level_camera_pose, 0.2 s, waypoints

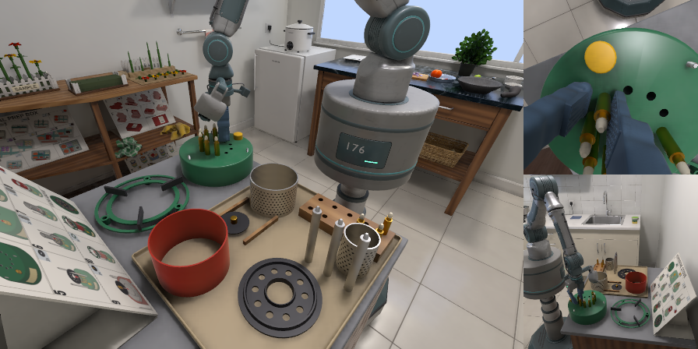R -108 364 738, 0 100 -1, 16 -1 -99, 22. Base. Camera 454, 1 56 83, 100 -2 0
R473591435500600499516499401022 B500500500

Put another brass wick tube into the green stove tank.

R473586435501600500516500401022
